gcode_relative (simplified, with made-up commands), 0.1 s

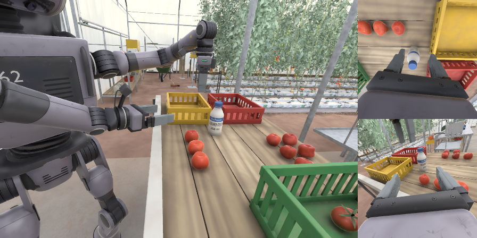R 339 276 150, 24 97 -10, 97 -24 0, 94. L 358 493 212, 0 1 -100, -57 82 1, 63. Camera 700 -90 356, -56 72 -40, 78 63 4

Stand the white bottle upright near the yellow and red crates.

M2
